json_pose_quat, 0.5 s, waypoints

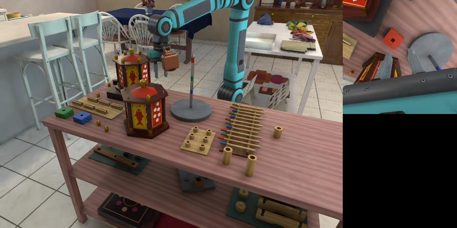R 566 -274 926, 0 0 -100, -69 73 0, 36. Camera 1522 172 1336, -79 -33 -51, -38 93 0
{"arm": {"position": [0.566, -0.274, 0.926], "rotation": [0.002, -0.370, 0.929, 0.002], "gripper": 0.036}}

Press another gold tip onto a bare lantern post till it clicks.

{"arm": {"position": [0.447, -0.303, 0.838], "rotation": [0.001, -0.509, 0.861, 0.002]}}
